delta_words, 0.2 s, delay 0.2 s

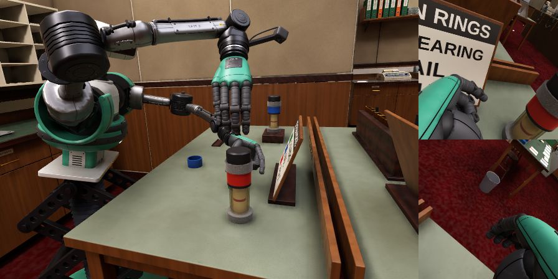R 64 113 515, 3 100 -1, -17 0 -99, 80, tips 15 -1 124, 21 94 126, 4 94 125, -12 95 122, -28 96 107. L 85 281 669, -23 51 -83, -96 0 27, 54, tips 15 1 124, 14 -94 126, 6 -43 74, -10 -41 66, -22 -39 60. Base. Camera 1171, -2 27 96, 100 6 0

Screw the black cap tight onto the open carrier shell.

done
